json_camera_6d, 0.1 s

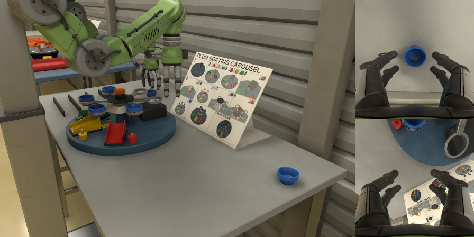R -20 -99 991, 0 92 39, -4 -39 92, 66, tips 19 -41 147, 18 41 147, -18 41 146, -18 -41 146. L -141 -172 1524, 0 92 38, -52 -33 79, 72, tips 18 44 147, 18 -44 146, -18 -44 146, -18 45 147. Base. Camera 489, 0 -92 -39
{"right": {"position": [-0.020, -0.099, 0.991], "rotation": [-0.999, 0.015, -0.034, -0.037, -0.386, 0.922], "gripper": 0.066, "thumb": [0.019, -0.041, 0.147], "index": [0.018, 0.041, 0.147], "middle": [-0.018, 0.041, 0.146], "ring": [-0.018, -0.041, 0.146]}, "left": {"position": [-0.141, -0.172, 1.524], "rotation": [-0.851, 0.201, -0.484, -0.524, -0.326, 0.787], "gripper": 0.072, "thumb": [0.018, 0.044, 0.147], "index": [0.018, -0.044, 0.146], "middle": [-0.018, -0.044, 0.146], "ring": [-0.018, 0.045, 0.147]}, "base": [0.000, 0.000, 0.000]}

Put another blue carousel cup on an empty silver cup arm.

{"right": {"position": [-0.020, -0.099, 0.991], "rotation": [-0.999, 0.015, -0.034, -0.037, -0.386, 0.922], "gripper": 0.066, "thumb": [0.019, -0.042, 0.147], "index": [0.018, 0.041, 0.147], "middle": [-0.018, 0.041, 0.146], "ring": [-0.018, -0.041, 0.146]}, "left": {"position": [-0.140, -0.151, 1.532], "rotation": [-0.851, 0.204, -0.484, -0.525, -0.327, 0.786], "gripper": 0.058, "thumb": [0.018, 0.040, 0.147], "index": [0.018, -0.032, 0.146], "middle": [-0.018, -0.032, 0.146], "ring": [-0.018, 0.033, 0.147]}, "base": [0.000, 0.000, 0.000]}
